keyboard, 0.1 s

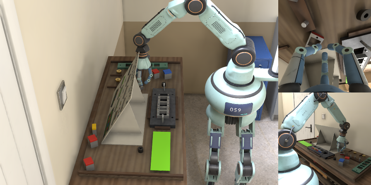R -14 1095 1714, -1 99 -14, 63 -10 -77, 20, tips 0 -18 147, 15 9 146, -16 9 147. Base. Camera 1165, -2 56 83, 100 3 0

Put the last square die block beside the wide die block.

> a3 f5
